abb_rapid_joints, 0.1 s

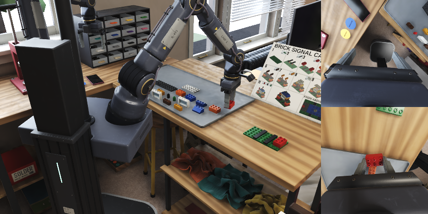R joints 24 28 -31 98 2 41 57, 336 -529 79, 0 0 -100, -95 31 0, 46. L joints -20 17 -9 98 -18 71 19, 433 186 269, 0 0 -100, 0 -100 0, 110. Torso joints 529. Base. Camera -863 -585 700, 84 27 -48, 29 -96 -3
T_ROB_R: MoveAbsJ [24.4,28.4,-30.8,97.9,2.0,41.5,56.8], vmax, fine, tool0;
T_ROB_R: g_MoveTo 46.3;
T_ROB_L: MoveAbsJ [-20.1,16.9,-8.6,97.6,-18.1,70.8,18.6], vmax, fine, tool0;
T_ROB_L: g_MoveTo 110.0;
Set_torso [528.7];
Set_base [0.0,0.0,0.0];

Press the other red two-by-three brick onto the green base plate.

T_ROB_R: MoveAbsJ [33.1,29.0,-29.9,95.1,5.0,42.0,55.9], vmax, fine, tool0;
T_ROB_R: g_MoveTo 36.9;
